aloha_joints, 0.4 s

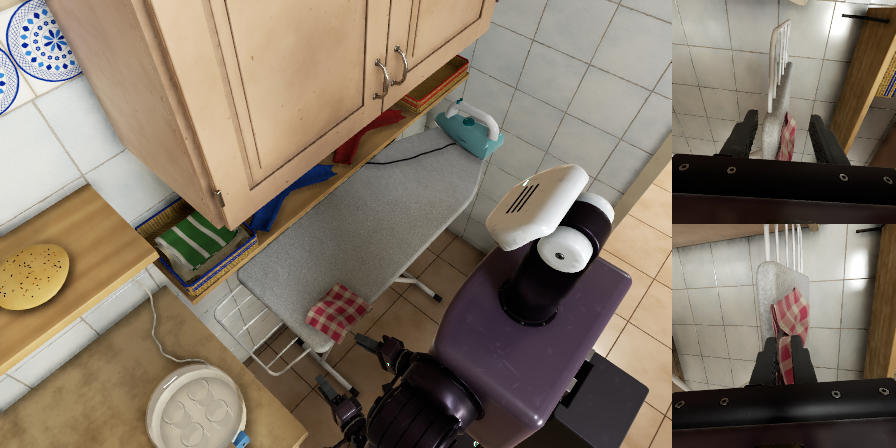R joints -13 10 -68 73 61 7 -68, 340 4 907, 95 13 -27, 27 4 96, 14. L joints -5 28 -83 64 77 10 -38, 338 159 891, 98 -18 -10, 10 -2 99, 54. Torso joints 944. Base. Camera 41 399 2140, 40 -42 -81, -74 -68 -2
[-0.083, 0.489, -1.448, 1.125, 1.337, 0.182, -0.669, 0.49, -0.234, 0.168, -1.192, 1.278, 1.072, 0.125, -1.182, 0.13, 0.944, 0.000, 0.000, 0.000]

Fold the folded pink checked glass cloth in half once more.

[-0.142, 0.406, -1.323, 1.110, 1.258, 0.267, -0.754, 0.49, -0.245, 0.233, -1.178, 1.258, 1.087, 0.210, -1.104, 0.35, 0.945, 0.000, 0.000, 0.000]
